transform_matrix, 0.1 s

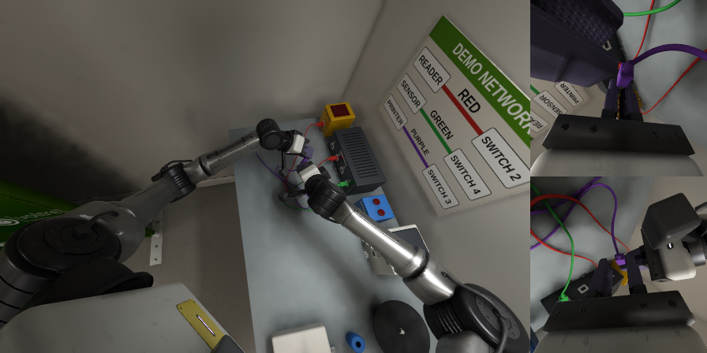R 517 127 132, 52 60 -61, 0 71 71, 25. L 585 160 119, 51 -61 -61, 0 71 -71, 7. Base. Head 40 65. Camera 207 39 708, 32 27 -91, 64 -77 0
right matrix: -0.857 0.003 0.516 0.517 0.366 0.708 0.604 0.127 -0.363 0.706 -0.608 0.132; gripper: 0.025
left matrix: -0.859 0.001 0.512 0.585 -0.362 0.707 -0.608 0.160 -0.363 -0.707 -0.607 0.119; gripper: 0.007
base: 0.000 0.000 0.000
head: 0.698 1.133

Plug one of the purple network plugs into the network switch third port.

right matrix: -0.857 0.003 0.516 0.522 0.366 0.708 0.604 0.134 -0.363 0.706 -0.608 0.125
left matrix: -0.859 0.001 0.512 0.585 -0.362 0.707 -0.608 0.160 -0.363 -0.707 -0.607 0.120; gripper: 0.000
head: 0.697 1.133
